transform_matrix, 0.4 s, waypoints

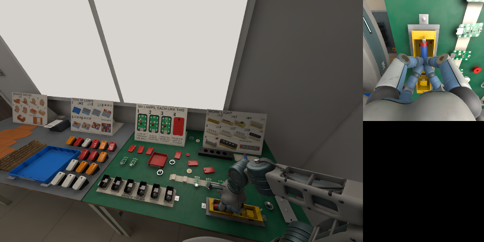R 301 4 66, 0 0 -100, 69 -72 0, 6, tips 0 -13 157, 12 0 156, 0 13 156, -12 0 157. Base. Camera 27 176 712, 81 13 -57, 15 -99 0
matrix: 0.723 0.691 -0.002 0.301 0.691 -0.723 -0.001 0.004 -0.002 0.000 -1.000 0.066; gripper: 0.006; thumb: 0.000 -0.013 0.157; index: 0.012 0.000 0.156; middle: 0.000 0.013 0.156; ring: -0.012 0.000 0.157
base: 0.000 0.000 0.000

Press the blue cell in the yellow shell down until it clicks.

matrix: 0.724 0.690 -0.002 0.302 0.690 -0.724 -0.002 0.004 -0.003 0.000 -1.000 0.061; gripper: 0.000; thumb: 0.000 -0.010 0.156; index: 0.008 0.000 0.154; middle: 0.000 0.008 0.154; ring: -0.007 0.000 0.155
